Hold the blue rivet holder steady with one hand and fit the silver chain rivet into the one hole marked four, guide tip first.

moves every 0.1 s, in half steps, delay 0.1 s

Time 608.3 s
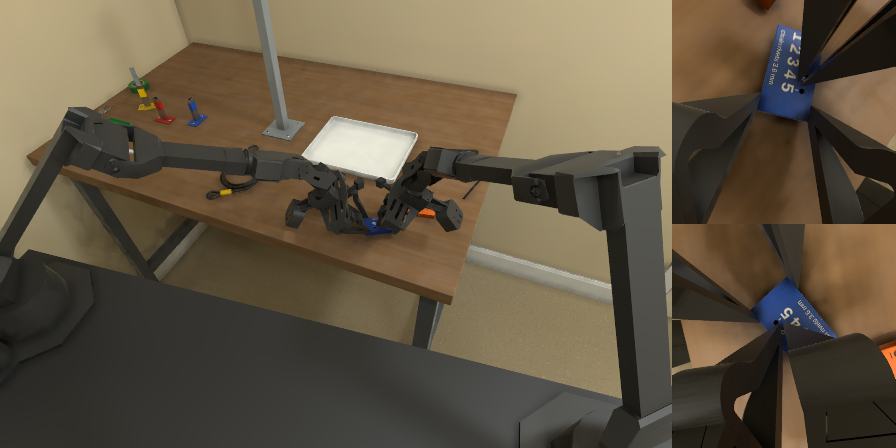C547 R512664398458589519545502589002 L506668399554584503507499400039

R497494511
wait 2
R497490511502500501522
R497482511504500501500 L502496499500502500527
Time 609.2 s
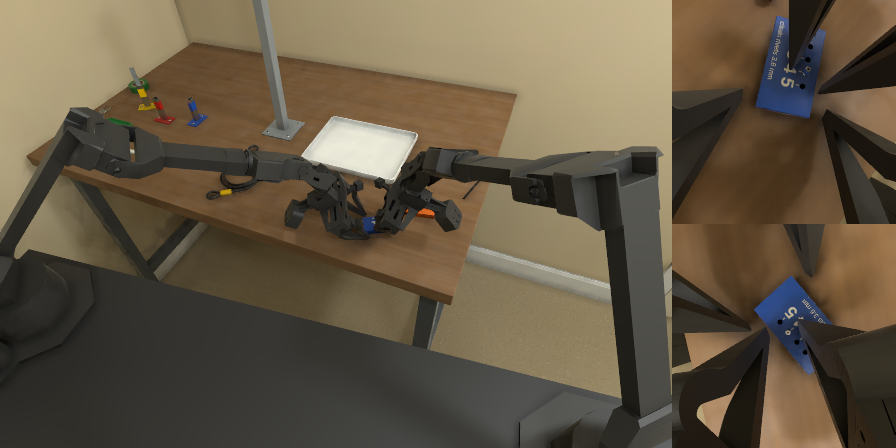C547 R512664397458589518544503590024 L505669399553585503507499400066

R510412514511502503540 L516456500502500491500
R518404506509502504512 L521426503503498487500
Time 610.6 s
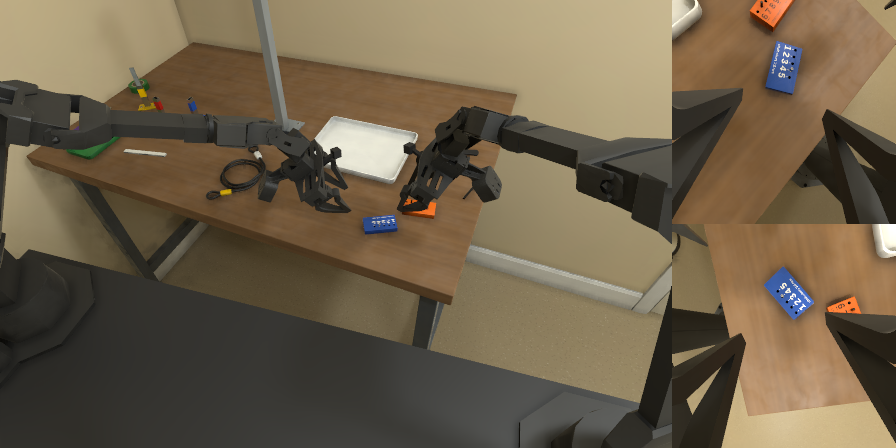C547 R524641393458589519545502589066 L495648398554584504508499400066

hold
hold
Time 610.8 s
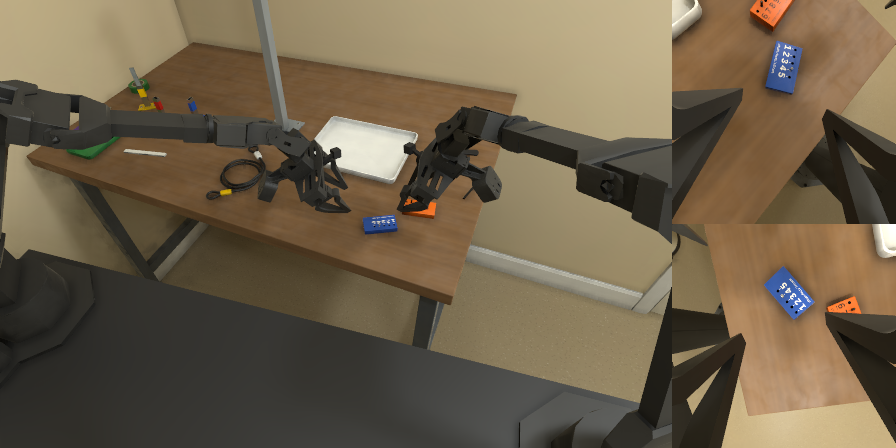C547 R524641393458589519545502589066 L495648398554584504508499400066

hold
hold
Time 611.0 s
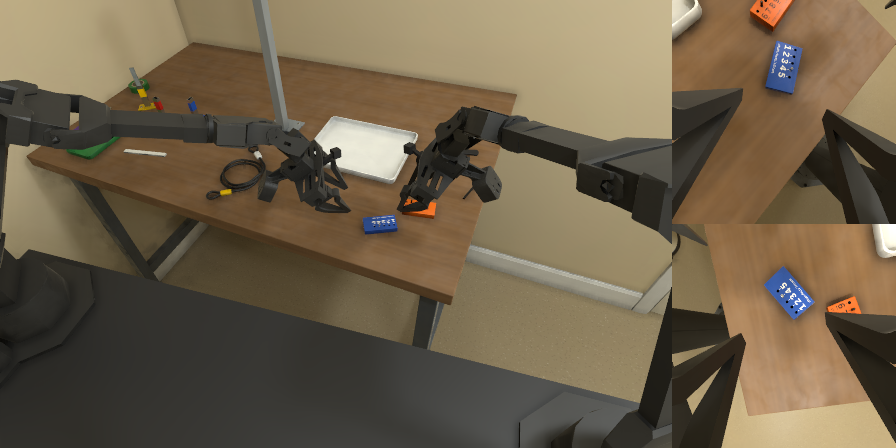C547 R524641393458589519545502589066 L495648398554584504508499400066

hold
hold
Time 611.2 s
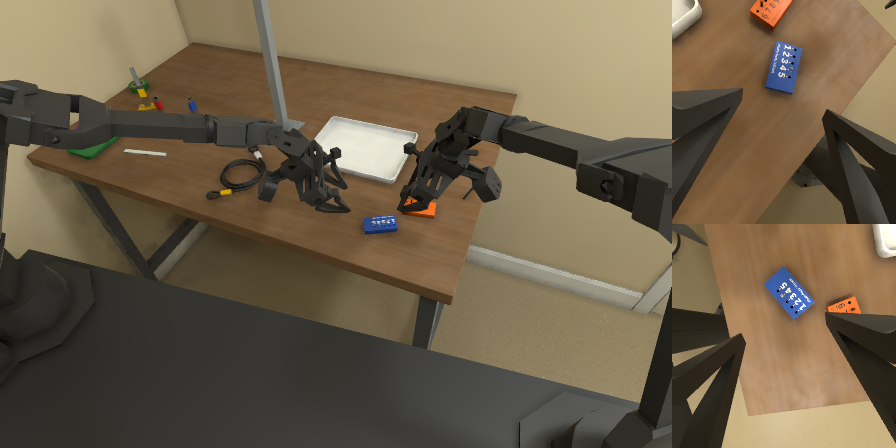C547 R524641393458589519545502589066 L495647398554584504508499400066

done
